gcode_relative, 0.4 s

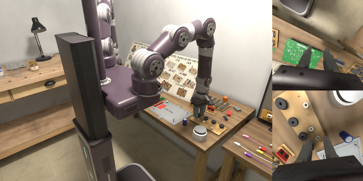R 418 -211 50, -1 0 -100, -97 22 1, 35. L 247 420 159, 0 0 -100, -30 96 0, 36. Base. Camera -352 -701 678, 50 73 -47, 81 -59 -5

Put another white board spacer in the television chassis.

T1 G91 G1 X-0.6 Y-0.1 Z-3.8
T2 G91 G1 X-0.2 Y0.4 Z-0.1
